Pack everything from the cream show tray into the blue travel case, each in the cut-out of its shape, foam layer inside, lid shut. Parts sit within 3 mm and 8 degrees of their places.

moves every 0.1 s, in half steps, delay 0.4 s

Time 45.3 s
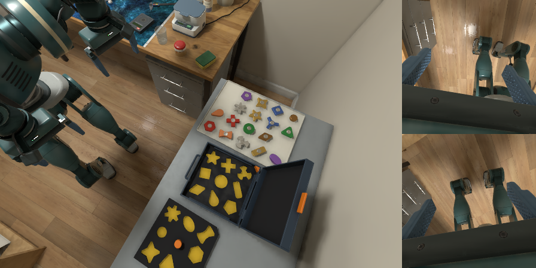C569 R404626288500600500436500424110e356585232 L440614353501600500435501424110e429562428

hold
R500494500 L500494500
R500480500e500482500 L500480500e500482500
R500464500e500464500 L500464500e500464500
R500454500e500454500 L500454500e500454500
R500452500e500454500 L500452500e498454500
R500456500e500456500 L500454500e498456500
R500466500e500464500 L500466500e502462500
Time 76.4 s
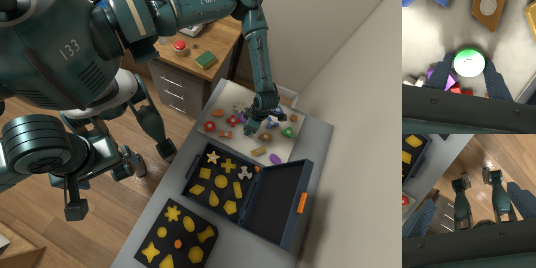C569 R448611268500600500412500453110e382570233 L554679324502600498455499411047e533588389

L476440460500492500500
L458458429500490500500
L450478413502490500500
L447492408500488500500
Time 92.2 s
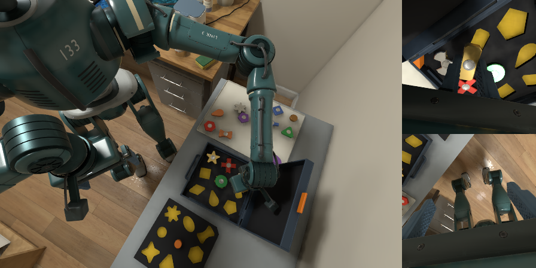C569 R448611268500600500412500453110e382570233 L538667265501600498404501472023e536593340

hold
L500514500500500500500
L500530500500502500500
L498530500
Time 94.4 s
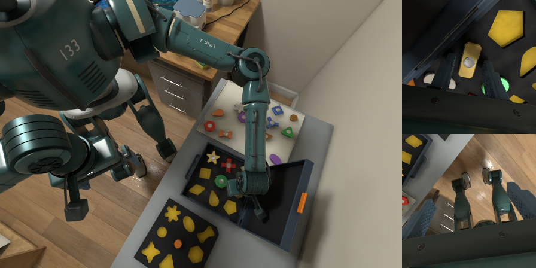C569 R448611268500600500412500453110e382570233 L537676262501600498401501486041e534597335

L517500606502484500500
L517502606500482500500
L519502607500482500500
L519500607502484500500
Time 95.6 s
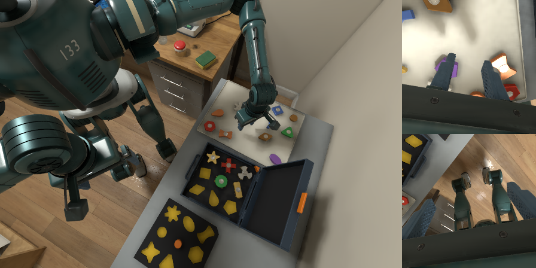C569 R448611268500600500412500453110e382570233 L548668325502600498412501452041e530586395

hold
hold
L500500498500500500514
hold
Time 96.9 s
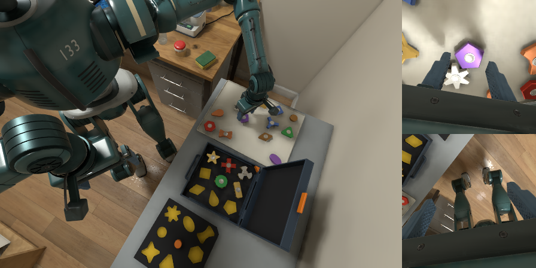C569 R448611268500600500412500453110e382570233 L550675337501600499416501446055e527585401

L500500500
hold
L500500500500500500460
L500500500500500500460
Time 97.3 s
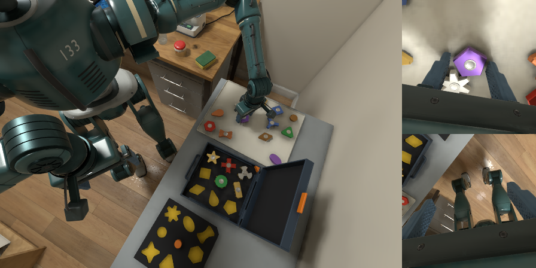C569 R448611268500600500412500453110e382570233 L550679338502600499416501446055e528585399

L500500500500500500460
L500500500500500500460
L500500500500500500490
L500500500500500500490
L500484498500496500490
L499456496500492500500
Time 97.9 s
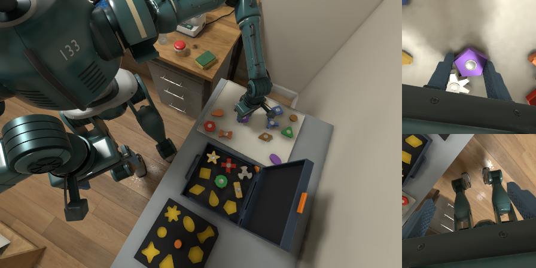C569 R448611268500600500412500453110e382570233 L550679337502600499416501446046e528585399

L495442478500484500500
L488448452500474500500
L484464427500466500500
L482484416500464500500
L480496414500464500500
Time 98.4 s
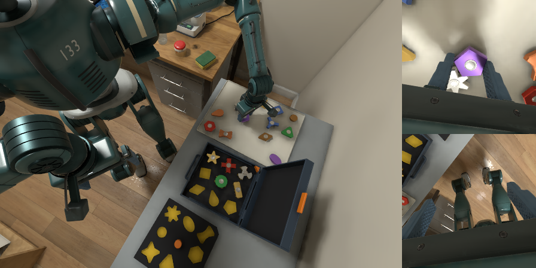C569 R448611268500600500412500453110e382570233 L550675337502600499417501444045e527585401

L479498411498464500500
L479500411498466500500e528508420
L481500412500466500500
L481498412500464500500
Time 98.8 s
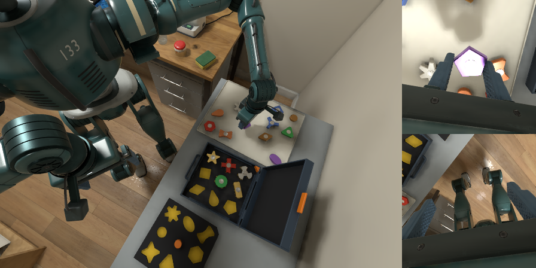C569 R448611268500600500412500453110e382570233 L547667323502600499433500426045e531587393

L478500413500464500500
L478498413498464500500
L478500413498464500500
L481500412500464500500
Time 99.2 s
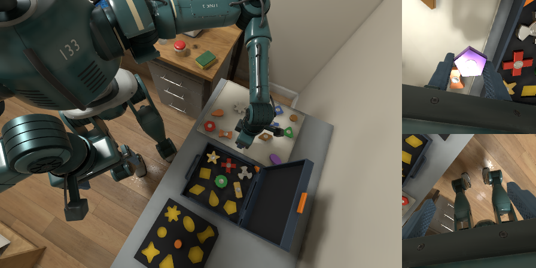C569 R448611268500600500412500453110e382570233 L542667303501600498455499411045e537589376

L481500412500464500500e491504412
L478498413498464500500
L479498411498466500500
L481500412498466500500
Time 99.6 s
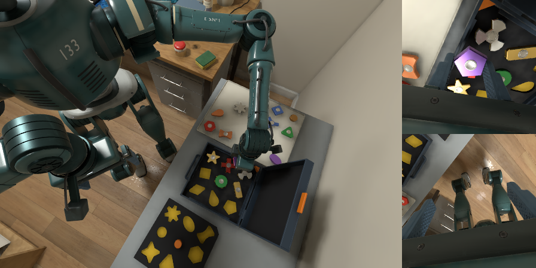C569 R448611268500600500412500453110e382570233 L537667284501600498481498402045e539592358

L480502414500464500500
L482510426500468500500
L487522448498478500500
L494522470498488498500
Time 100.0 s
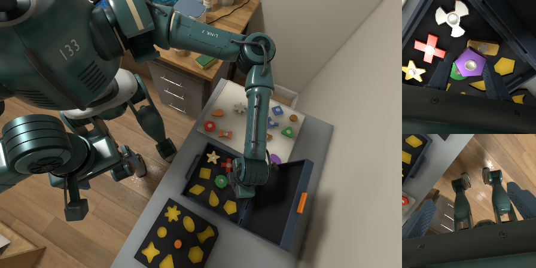C569 R448611268500600500412500453110e382570233 L533667264500600498508498400045e536593339

L498510489
hold
hold
hold
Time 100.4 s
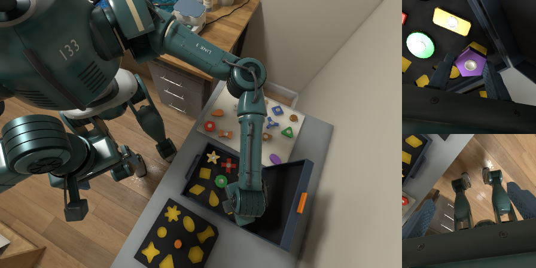C569 R448611268500600500412500453110e382570233 L529669249500600498531498405045e529597323

L500516498500498500500
L500532498
L500530500
L500520500
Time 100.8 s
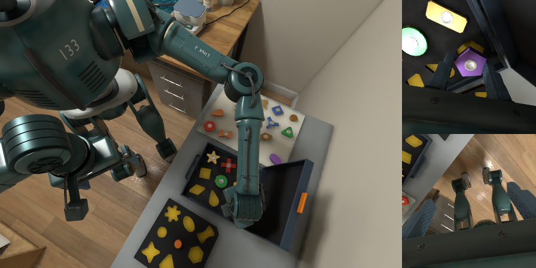C569 R448611268500600500412500453110e382570233 L529670247501600498533498406045e528597322

L500516500
L500512500
hold
hold
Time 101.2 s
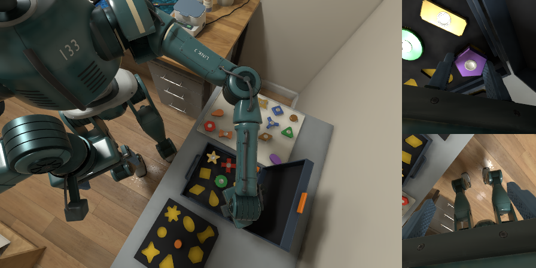C569 R448611268500600500412500453110e382570233 L529675247501600498534498406045e527600321

L500500500
hold
L500500500500500500510
L500500500500500500504
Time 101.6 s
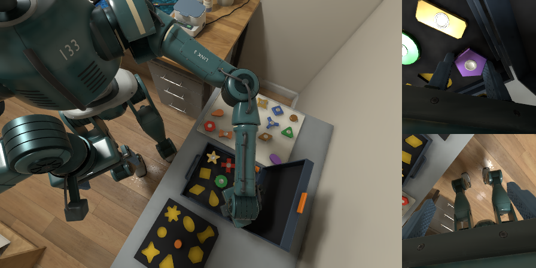C569 R448611268500600500412500453110e382570233 L529678247501600498533498406045e526601320

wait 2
L500494502e502492498
L502468509e512476511
L508442520
L521450554
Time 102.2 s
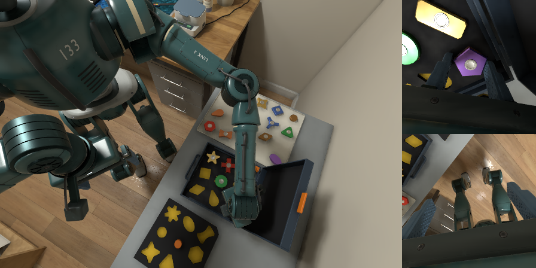C569 R448611268500600500412500453110e382570233 L529678247501600498533498406049e526601320

L532472585
L539490601
L540498605
L540502605
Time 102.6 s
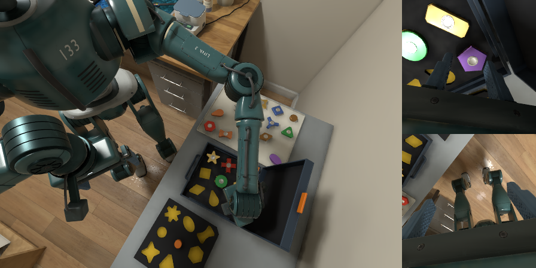C569 R448611268500600500412500453110e382570233 L529672249501600498533497406049e529597323

L541500601e514484593
L545500600
L549500599
L554502598
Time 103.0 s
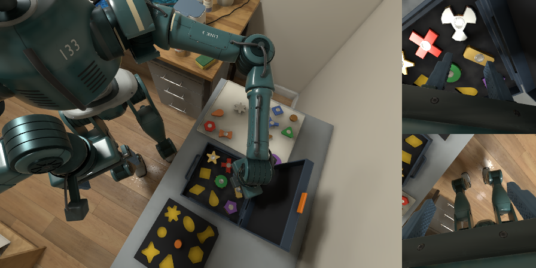C569 R448611268500600500412500453110e382570233 L537668270502600497533497406049e537594344

L557500595
L559500593
L563500592
L566500589
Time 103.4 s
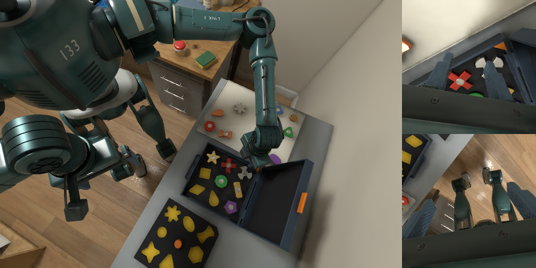C569 R448611268500600500412500453110e382570233 L548668292502600498533497406049e538591365

L569502585
L571502586
L571500586
L569500583
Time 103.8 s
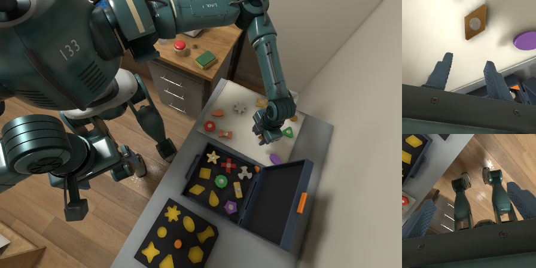C569 R448611268500600500412500453110e382570233 L561668313502600498533497406049e536589382

L566504580
L553514563500502500500
L534522540
L516516518
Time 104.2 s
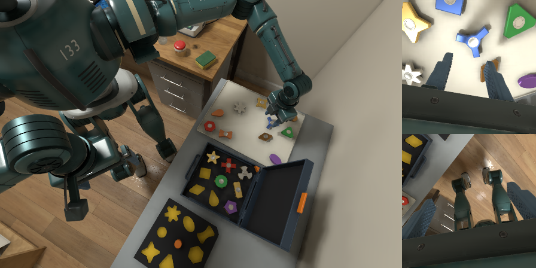C569 R448611268500600500412500453110e382570233 L576668332502600498533498406049e533587390

hold
hold
hold
hold
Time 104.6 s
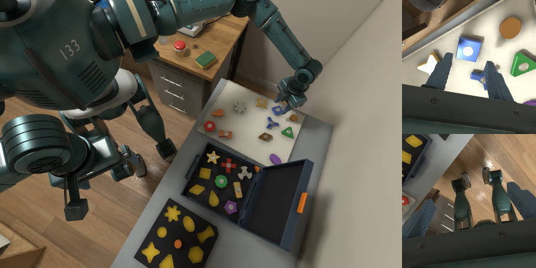C569 R448611268500600500412500453110e382570233 L588671346502600499532498405049e532588391

L500520498500498500497
L500536498
L500538498
L500528500
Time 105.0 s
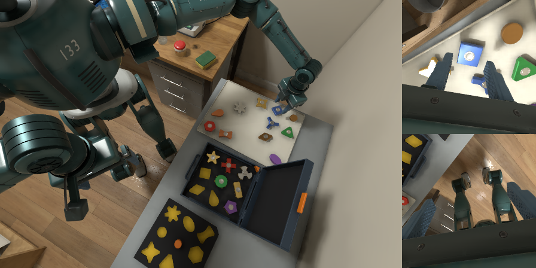C569 R448611268500600500412500453110e382570233 L588672347502600499532498405049e532588391

L500514500
hold
hold
L500500500500500500460
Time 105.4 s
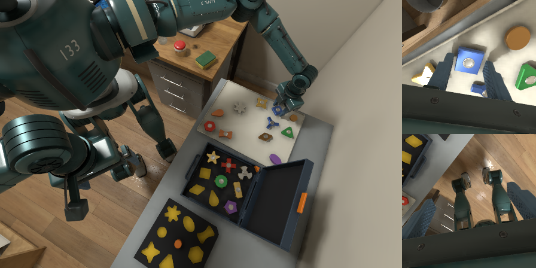C569 R448611268500600500412500453110e382570233 L589678347502600499533498406046e533589388

L500500500500500500460
L500500500500500500460
L500500500500500500490
L498494500500502500490
L497468497500502500490
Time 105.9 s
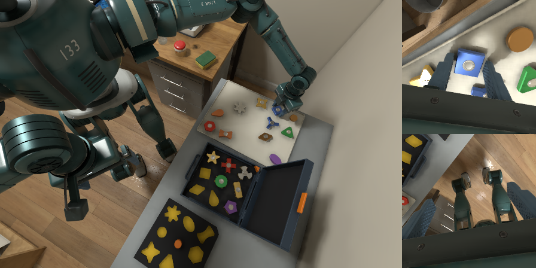C569 R448611268500600500412500453110e382570233 L588679347502600499533498406042e533590388

L492442492500504500500
L467442472500510500500
L442456450500514500500
L426476436502514500500
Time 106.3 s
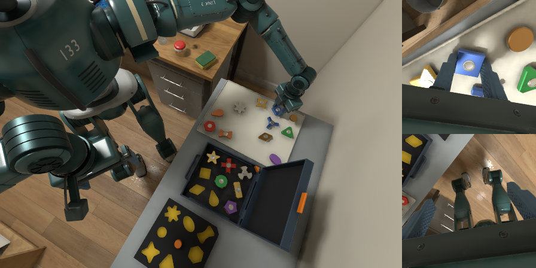C569 R448611268500600500412500453110e382570233 L588679347502600499532498405037e533590388

L421492433502514500500
L421500433500514502500
L421502433500514502500
L421500433500514502500
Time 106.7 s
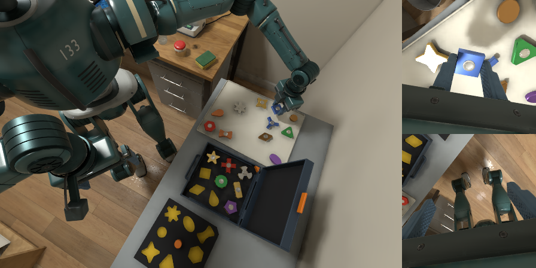C569 R448611268500600500412500453110e382570233 L581668341502600499526498404037e531587393

L421498433500516500500
Re500502500 L421500433500516500500e515502460
L421500431500514500500
L421498431498514500500
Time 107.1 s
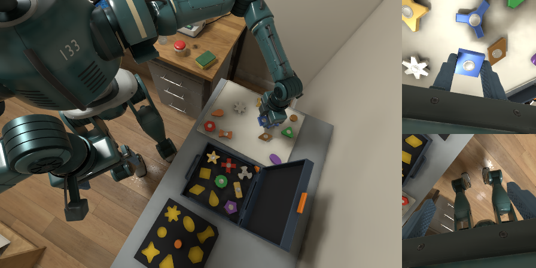C569 R448611268500600500412500453110e382570233 L564667326502600499516499401037e532587391

L418502435500514502500
L421500433500514502500
L421500433500516502500
L421500433500516500500e507506422
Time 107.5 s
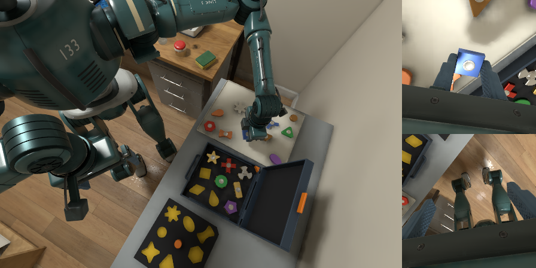C569 R448611268500600500412500453110e383570233 L547666310502600498505498400037e535588382

L421498433500514500500
L421500431498514500500
L426506436500514500500
L445516453500510502500
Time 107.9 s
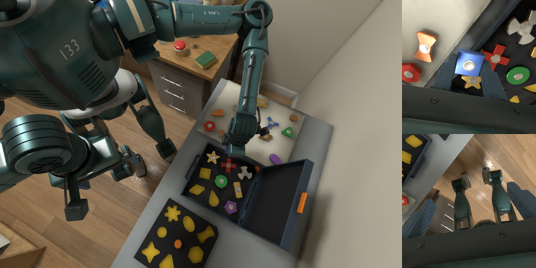C569 R448611268500600500412500453110e383570233 L529667295501600498493498400037e538591368

L465522472500506502500
L484516488498504500500
hold
L500500500
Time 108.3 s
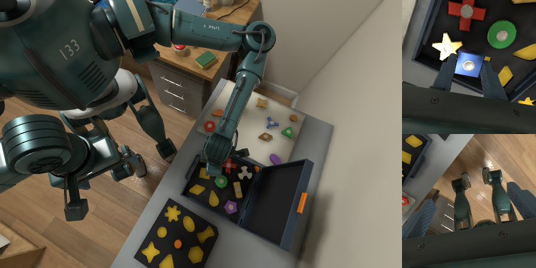C569 R448611268500600500412500453110e383570233 L511667280501600498482498402037e538594349

hold
L500504500
L500516500
L500530500
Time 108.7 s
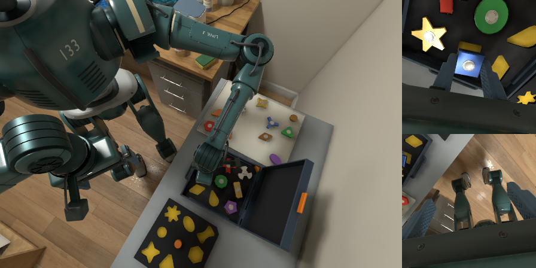C569 R448611268500600500412500453110e383570233 L506671277500600497479498402037e537596344

L502530500
L500520500
L500514502
L500512500
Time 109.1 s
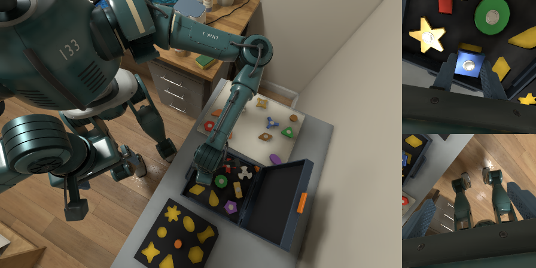C569 R448611268500600500412500453110e383570233 L506673277500600498479498402037e536597344

hold
L500502500
L500500500
hold
